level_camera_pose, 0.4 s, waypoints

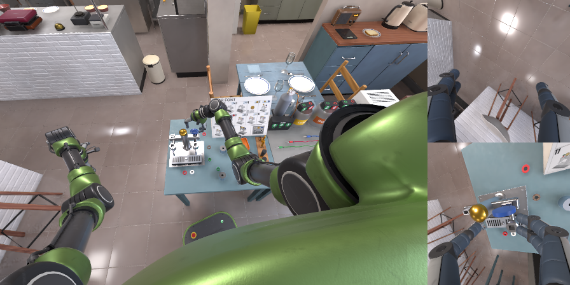R -117 787 554, -33 94 2, 94 33 -6, 59, tips 0 -39 146, 12 38 147, -12 37 146. L -665 775 356, -33 88 35, 32 45 -83, 126, tips 0 75 145, 12 -74 147, -12 -74 147. Base. Head -23 60. Camera 1819, 0 87 50, 100 0 0
R471697388467594502594533494059t500500500i500500500m500500500 L334694339467588535532545417126t500500500i500500500m500500500 B500500500 E500500

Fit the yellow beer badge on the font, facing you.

R497710360482597483591523534060t500499500i500501500
